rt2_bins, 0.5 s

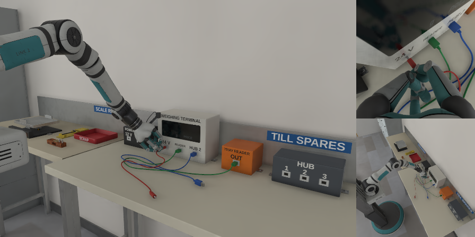R 812 -57 47, 46 -49 -74, -84 1 -54, 19, tips 0 31 93, -6 1 129, 8 4 140, -9 8 143, 17 6 111. Base. Camera -189 -672 438, 87 45 -21, 46 -89 0

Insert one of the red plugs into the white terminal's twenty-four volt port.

0 133 128 129 128 128 128 248 128 128 128 128 128 128 128 128 128 128 128 128 128 128 128 128 128 128
